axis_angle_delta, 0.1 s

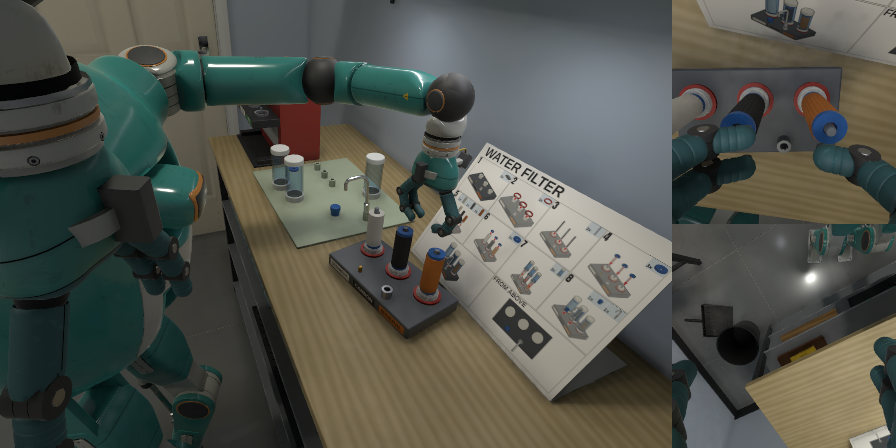R 260 -320 350, 0 0 -100, 0 100 0, 126, tips 0 -75 146, 12 74 147, -12 74 147. L 560 121 178, 1 0 -100, 55 -84 1, 37, tips 0 28 130, 12 -26 131, -12 -26 131. Base. Camera 398 -478 571, -1 83 -56, 100 4 5

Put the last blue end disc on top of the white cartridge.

right position: 0.0 0.1 0.0; rotation: -0.99 0.13 -0.03 0.1
left position: -3.0 5.2 1.1; rotation: -0.02 0.03 -1.00 6.9; gripper: 3.8; thumb: 0.0 0.1 0.0; index: 0.0 -0.1 0.0; middle: 0.0 -0.1 0.0
base: 0.0 0.0 0.0
